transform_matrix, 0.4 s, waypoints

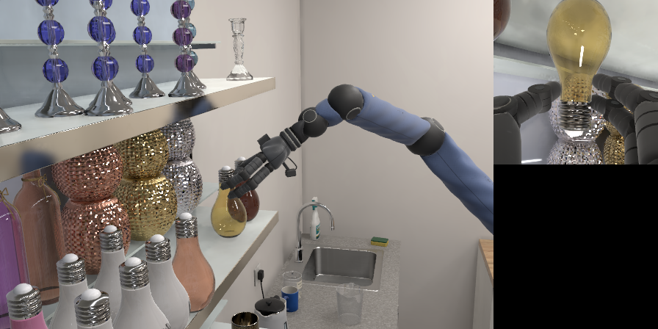R 941 135 142, 75 32 -57, -39 92 -1, 36, tips 0 -30 176, 15 30 178, -15 28 178. Camera 514 1317 480, 30 -93 -22, -95 -30 -4
matrix: -0.526 -0.392 0.755 0.941 -0.231 0.920 0.317 0.135 -0.819 -0.008 -0.574 0.142; gripper: 0.036; thumb: 0.000 -0.030 0.176; index: 0.015 0.030 0.178; middle: -0.015 0.028 0.178

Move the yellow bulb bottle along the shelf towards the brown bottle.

matrix: -0.526 -0.392 0.755 0.941 -0.231 0.920 0.317 0.136 -0.819 -0.007 -0.574 0.138; gripper: 0.021; thumb: 0.000 -0.018 0.173; index: 0.015 0.021 0.175; middle: -0.015 0.020 0.175
